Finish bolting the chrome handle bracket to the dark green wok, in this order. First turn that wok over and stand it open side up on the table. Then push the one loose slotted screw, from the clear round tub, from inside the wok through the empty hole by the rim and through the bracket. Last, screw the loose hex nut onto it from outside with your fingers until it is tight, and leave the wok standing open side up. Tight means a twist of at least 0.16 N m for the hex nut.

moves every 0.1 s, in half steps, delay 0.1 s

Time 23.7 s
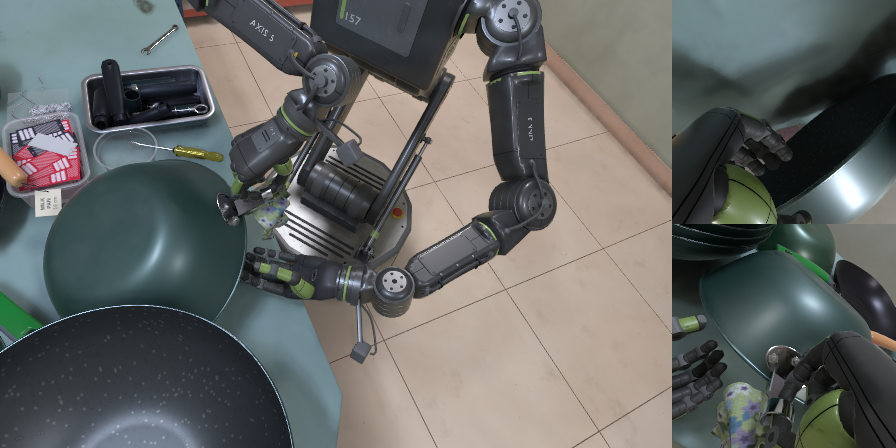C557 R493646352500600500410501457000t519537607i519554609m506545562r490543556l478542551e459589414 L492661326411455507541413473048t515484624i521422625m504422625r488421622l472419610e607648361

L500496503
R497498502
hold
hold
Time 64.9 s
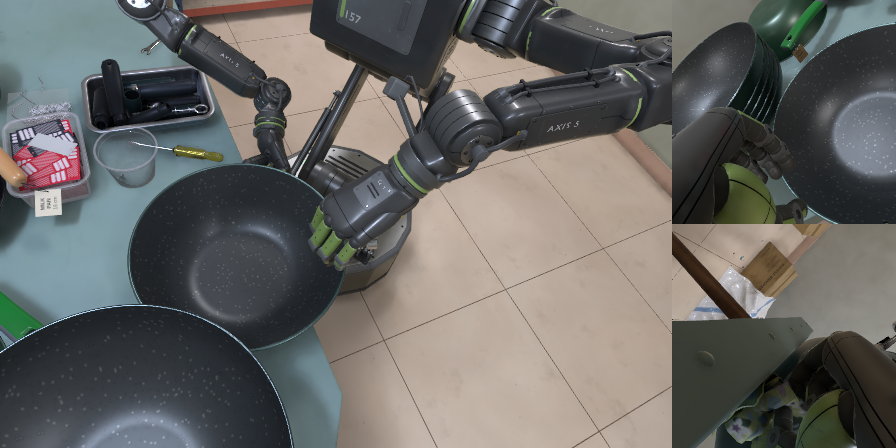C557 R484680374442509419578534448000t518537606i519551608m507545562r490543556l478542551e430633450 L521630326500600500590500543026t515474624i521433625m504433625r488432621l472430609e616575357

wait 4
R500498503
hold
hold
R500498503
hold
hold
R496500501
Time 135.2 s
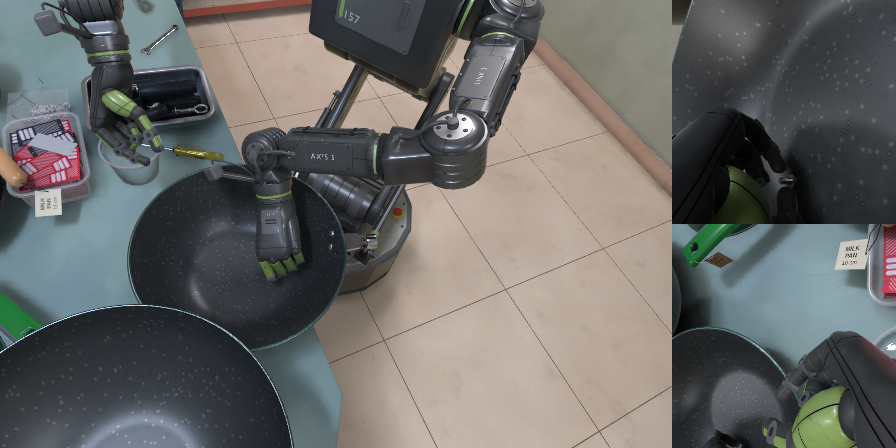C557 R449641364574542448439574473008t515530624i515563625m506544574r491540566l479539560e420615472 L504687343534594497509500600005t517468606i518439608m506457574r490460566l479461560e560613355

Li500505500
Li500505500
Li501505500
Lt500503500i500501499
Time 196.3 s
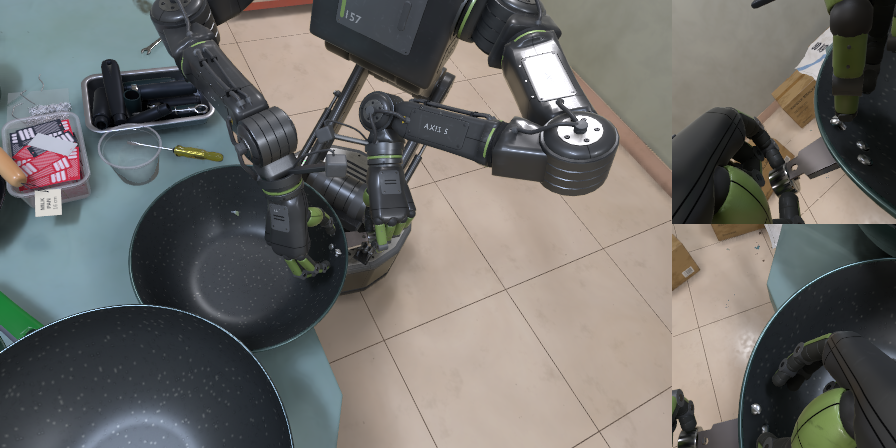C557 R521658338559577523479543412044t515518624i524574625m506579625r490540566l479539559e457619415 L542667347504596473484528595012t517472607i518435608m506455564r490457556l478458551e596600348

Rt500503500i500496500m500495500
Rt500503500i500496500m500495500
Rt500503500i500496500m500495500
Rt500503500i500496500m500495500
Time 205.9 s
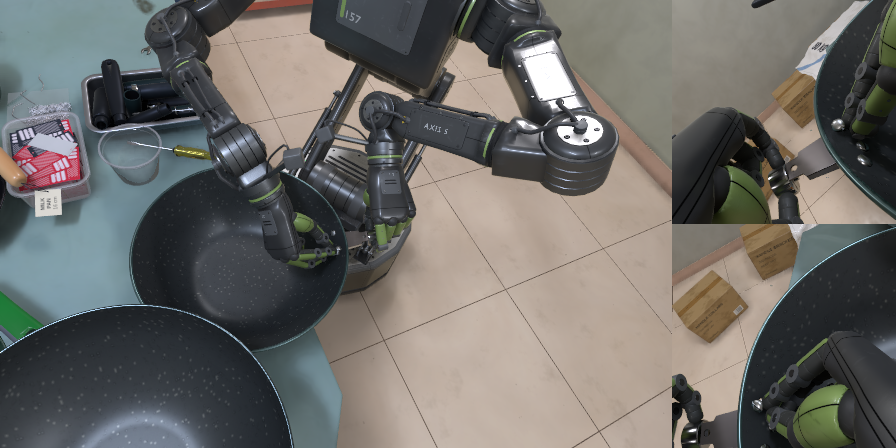C557 R522664341579560511484537408000t516541624i525549625m507548625r490541561l478540555e449633425 L542667347504596473484528595012t517473607i518436608m506455563r490457556l478458551e596600348

R501494504520524507500
R500496503518520507500i499499499m499500499
R498496501514516505500
R498496501511510504500 Lt500496498i501508496l500500499
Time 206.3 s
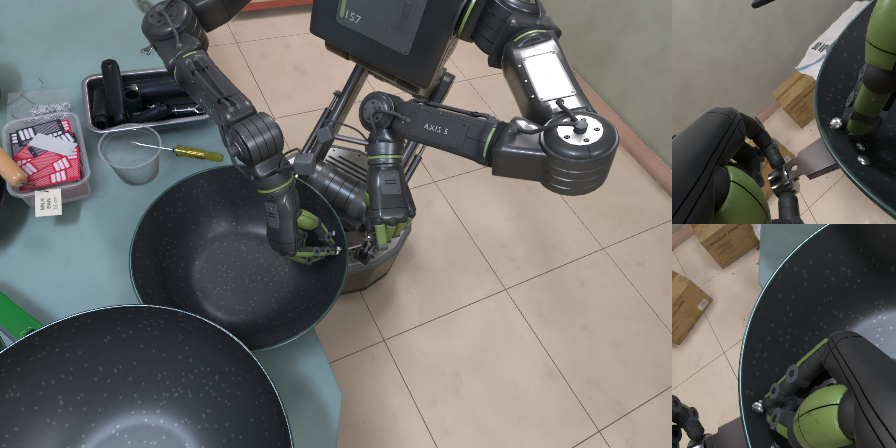C557 R522664341578562506469547418000t516541624i524549625m506549625r490541561l478540555e450630423 L542667347504596473484528595012t517472607i518436608m506455563r490457556l478458551e596600348

R498496501507504502500i499499500 Lt500498499i501506497
hold
Lm500500501l500500501
hold
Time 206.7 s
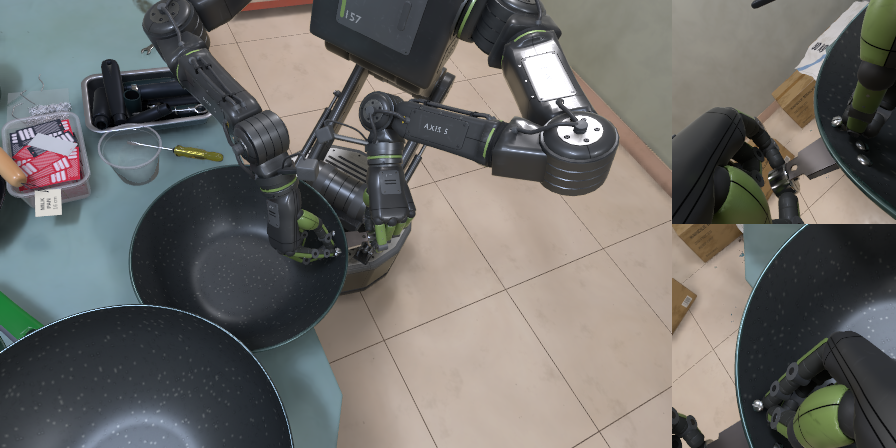C557 R522664341577563506464551422000t516542623i524550626m506549625r490541561l478540555e451629422 L542667347504596473484528595012t517472607i518436608m506455563r490457556l478458550e596600348

hold
L500498503500500503500
R497498502 L500498503499502508500
R497496502 L501498502497504512500
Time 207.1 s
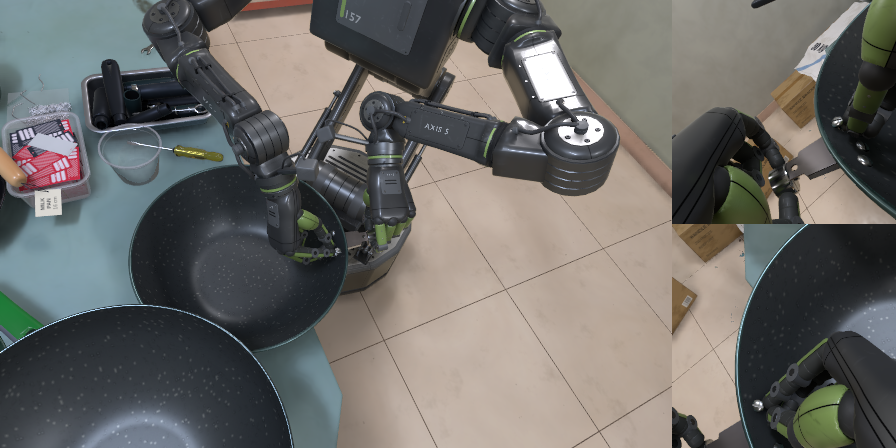C557 R522664341577563506464551422000t516542623i524550626m506549625r490541561l478540555e451629422 L542667347502596473483527595012t517472607i518435608m506455564r490457556l478458551e597600348

R496494501 L501498502496504515500
R494492502498496504500 L500498503497504520500
R493490500497492510500 L500498503498504521500
R496488498497488510500e504478489 L501498504497506520500
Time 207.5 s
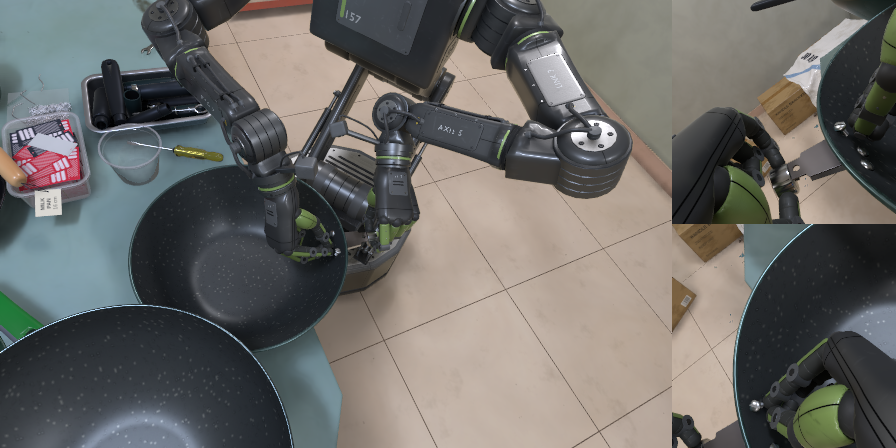C557 R521663341576565507465550421000t516542623i524550626m506549625r490541561l478540555e450628422 L541667347489595471483527595012t517473607i518436608m506455564r490457556l478458551e602602348

R499488496497484510500 L502498503496506518500
R499488496494482512500 L501498502498504517500
R500488497494482515500 L500498503498502514500
R500488497493480518500
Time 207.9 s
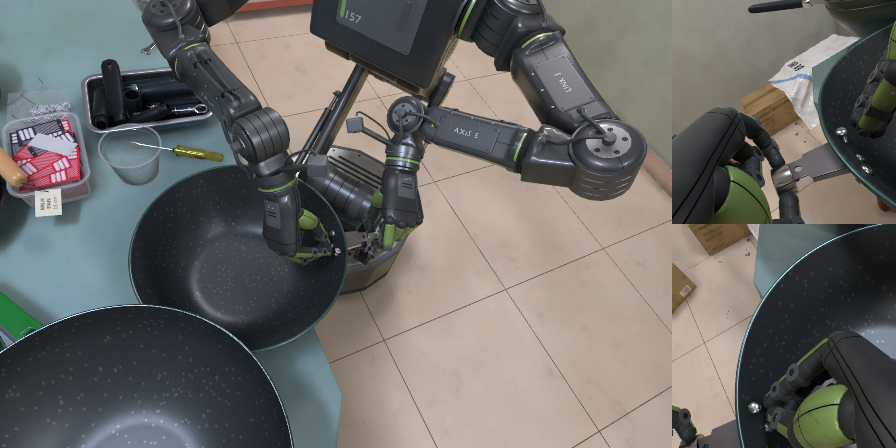C557 R520661340568572514470545416000t516542623i524550626m506549625r490541561l478540555e452624419 L541667347475592470482526595012t517473607i518436608m506455564r490457556l478458551e609603349

R499486496492480519500
R500486497493480520500
R502486499491480522500
R503486498490480520500
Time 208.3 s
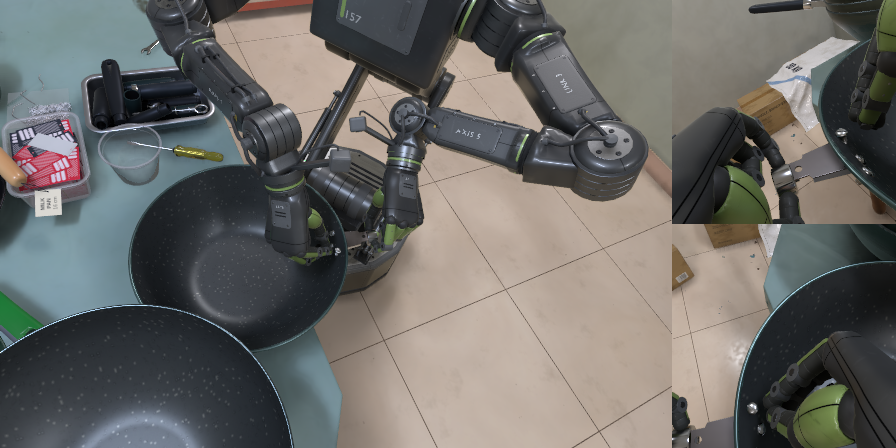C557 R520659339554582520478536409000t516542623i524550626m506549625r490541561l478540555e455619416 L541667347473592470482526595012t517473607i518436608m506455564r490457556l478458551e611604349

R506488498490480520500
R506490498490480523500
R507490500490482523500
R504488499490486517500
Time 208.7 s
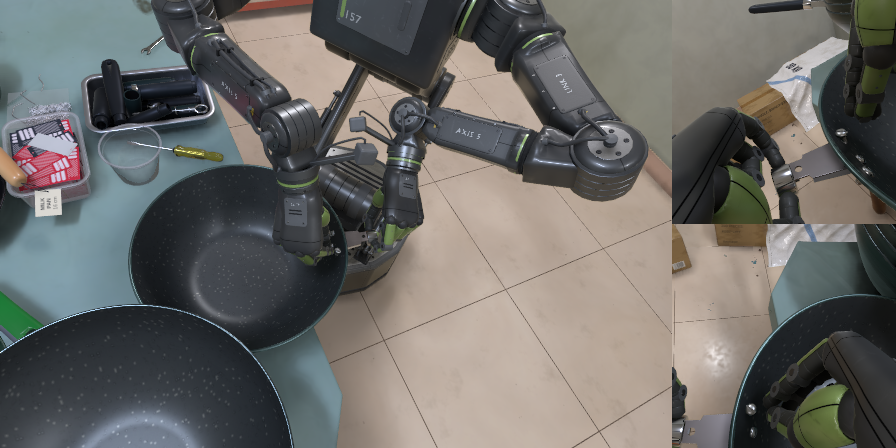C557 R521658338536591520487526404000t516542623i524550626m506549625r490541561l478540555e458615413 L541667347473592470482526595012t517473607i518436608m506455564r490457556l478458551e610604349

R501490502492488513500
R500494503494494509500
R500496503
R500498503500500500500
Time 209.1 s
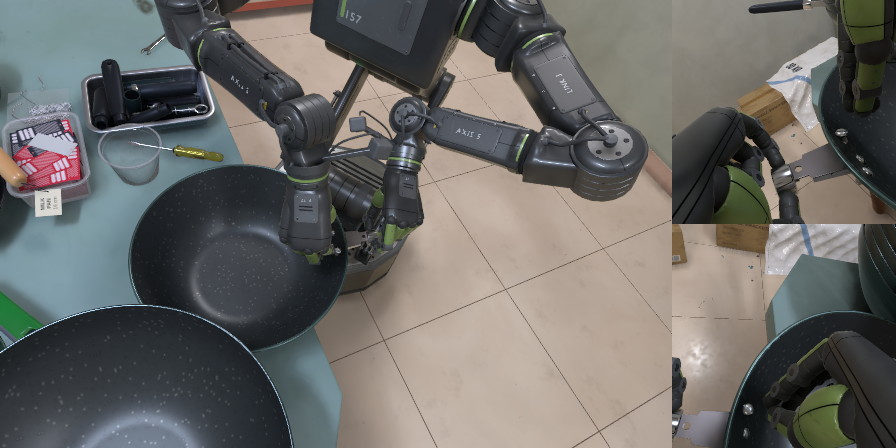C557 R521657338526595518491521403000t516542623i524550626m506549625r490541561l478540555e459612412 L541667347473592470482526595012t517473607i518436608m506455564r490457556l478458551e610604349

hold
hold
Rt500497501i501506501m500497497
Rt500482504i501523504m499490485
Rt499460503i497542502m499489467r500500502l500500501
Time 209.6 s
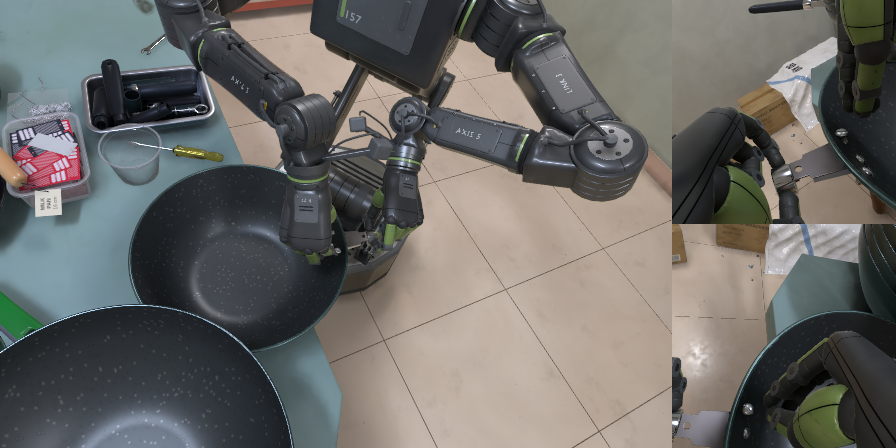C557 R521657338526595518492521403000t516540624i524554626m506548623r490541561l478540555e459612412 L541667347473592470482526595012t517473607i518436608m506455564r490457556l478458551e610604349

Rt499456499i494541498m500497458r500498503l501498503
Rt500468497i491531495m501505468r500499505l500499504
Rt500481496i494517495r500499503l501499503
Ri496510497r500500502l500500502
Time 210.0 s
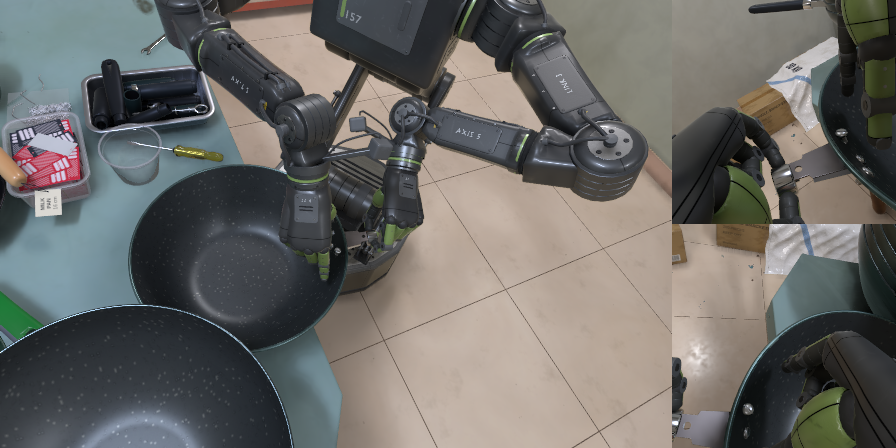C557 R521657338526595518492521403062t515494625i518599626m505542577r490540565l478539558e459612412 L541667347473592470482526595012t517473607i518436608m506455564r490457556l478458551e610604349

hold
hold
R501496502498498504500t500505501i500495501
R501496502499496508500t500517502i500484502
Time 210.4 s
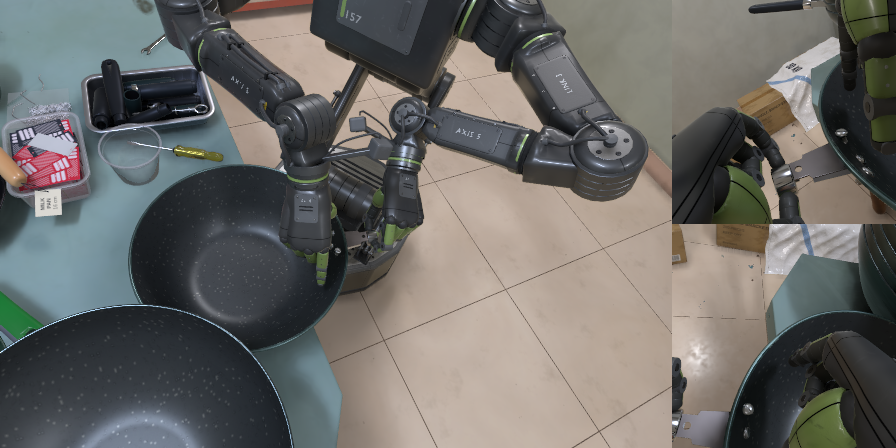C557 R521657338526595518492521403072t515488623i515605624m506544575r490540566l478539560e459612412 L541667347473592470482526595012t517473607i518436608m506455564r490457556l478458551e610604349

R502496503498496511500t500516501i500484501
R501498502497498510500t500512500i500488500
R502498503497498510500t500510500i500489500
R502498503498496511500t500513500i500488500
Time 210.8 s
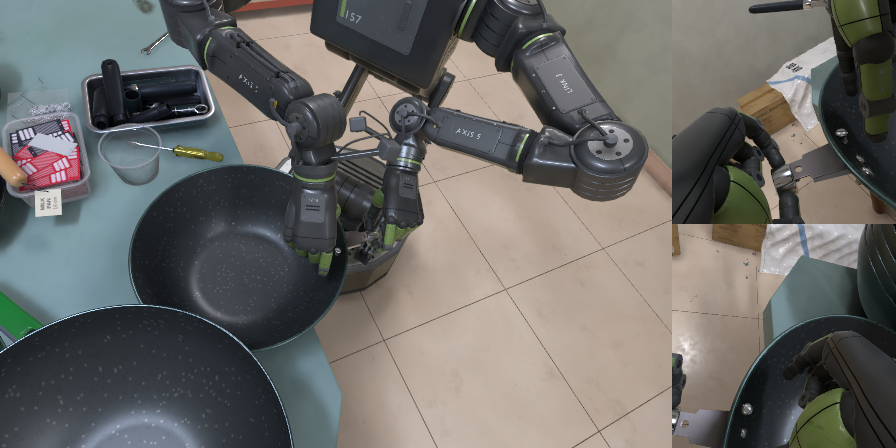C557 R521657338519597517492519402045t515506625i515587625m506544575r490540566l478539560e461610411 L541667347473592470482526595012t517473607i518436608m506455564r490457556l478458551e610604349

R502496503498496511500t500512500i500488500
R501498502497498510500t500510500i500488500
R502498503497498510500t500509500i500488500
R502498503497496510500t500509500i500489500
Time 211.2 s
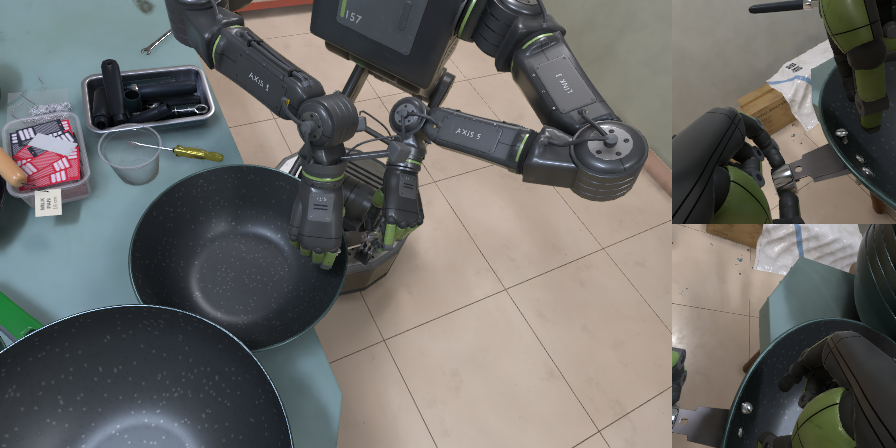C557 R521657338510598516493517402023t515520625i515572626m506543574r490540566l478539560e463608410 L541667347473592470482526595012t517473607i518436608m506455564r490457556l478458551e610604349

R502496503497496510500t500510500i500494500e508482494
R501498504498498511500t500504499i500494499
R501498502498498511500t502518494i503481493m500500498r500500498l501500498
R501498502497498510500t500505499i500494499m501500500r500501500l501500500
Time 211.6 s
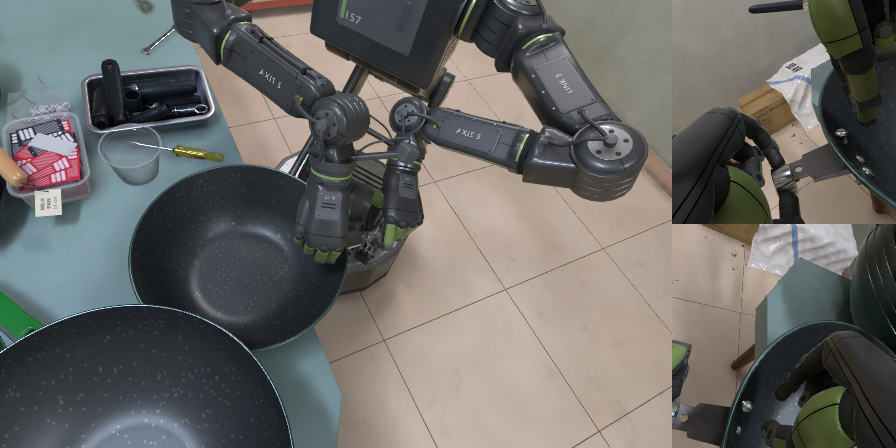C557 R522657338502599515494515401008t515529624i516561625m506544574r490540566l478539559e465605409 L541667347473592470482526595012t517473607i518436608m506455564r490457556l478458551e610604349

R502496503497498510500t501514496i502488496m500500498r500501498l500501498
R502498503497496510500t499494502i498511503m500500501r500500501l500500501
R502498503497496510500t499493502
R502498503497498510500
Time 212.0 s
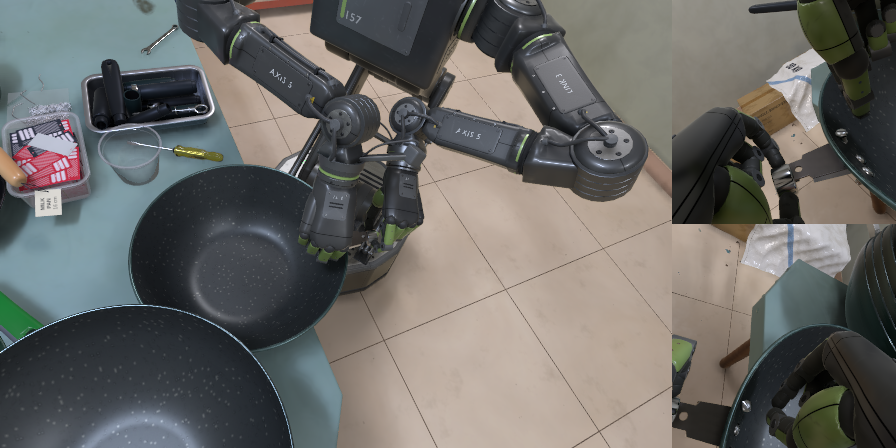C557 R522657338494599513495513401000t516537623i516556624m506544574r490540565l479539559e467604408 L541667347473592470482526595012t517473607i518436608m506455564r490457556l478458551e610604349

R502498503498498511500
R502498503497498510500
R502500503
R502502503500500503500
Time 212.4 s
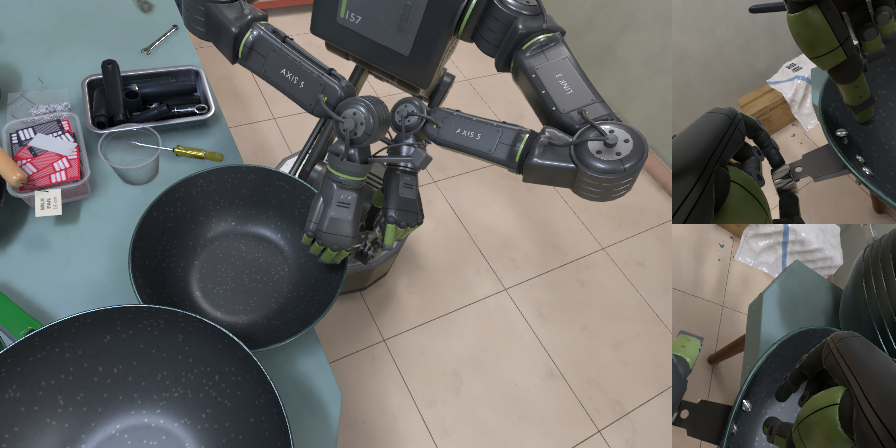C557 R522657338487598511496511401007t515531624i515562625m506544574r490540566l479539559e470602407 L541667347473592470482526595012t517473607i518436608m506455564r490457556l478458551e610604349

R505502504
R508502504
R508504504
R508506504
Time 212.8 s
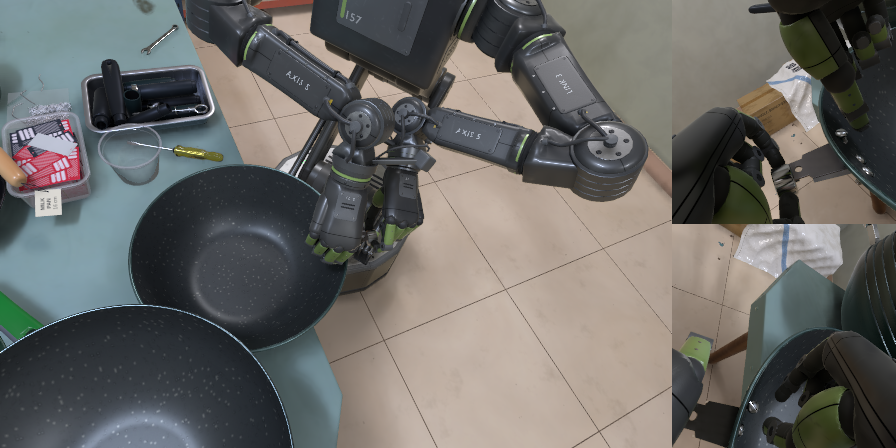C557 R524658338486598512496511401007t515531624i515562625m506544574r490540566l479539559e471603406 L541667347473592470482526595012t517473607i518436608m506455564r490457556l478458551e610604349

R508504504
R507504502
R507504502
R507502502e505516496
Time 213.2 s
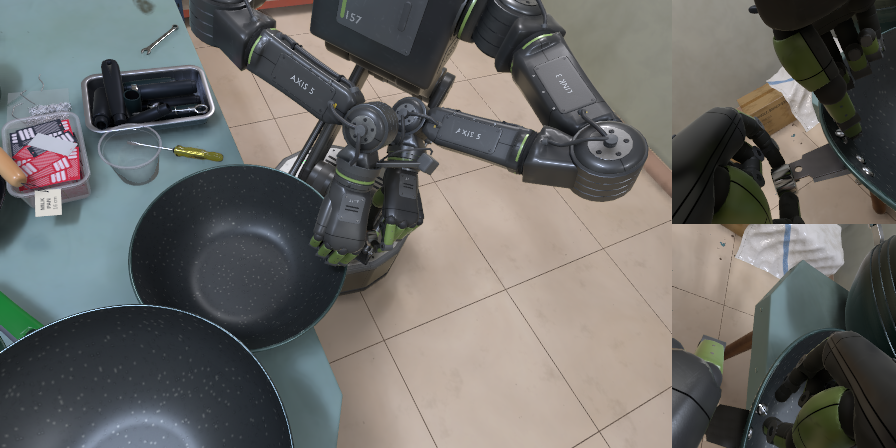C557 R525660338486598512496511401007t515531624i515562625m506544574r490540566l479539559e473604406 L541667347473592470482526595012t517473607i518436608m506455564r490457556l478458551e610604349

R505500504e506518498
R502500503e502516499
R502500503e502512499 Le499492498
hold
